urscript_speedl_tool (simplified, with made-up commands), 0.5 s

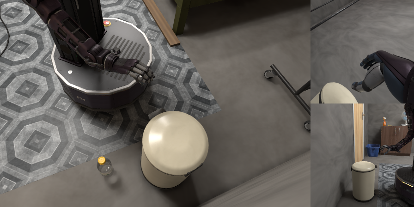R 18 630 444, 73 56 -40, 52 -83 -21, 48, tips 13 9 104, 18 70 105, 3 70 105, -10 71 102, -23 72 92. Camera 1137, 7 87 48, 100 -8 0

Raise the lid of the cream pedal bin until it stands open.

speedl(in_tool([0.003, -0.072, 0.048, 0.00, 0.00, 0.00]), a=5)
rq_move(104)
set_thumb([0.000, 0.000, 0.000])
set_index([0.000, 0.000, 0.000])
set_middle([0.000, 0.000, 0.000])
set_ring([0.000, 0.000, 0.000])
set_little([0.000, 0.000, 0.000])
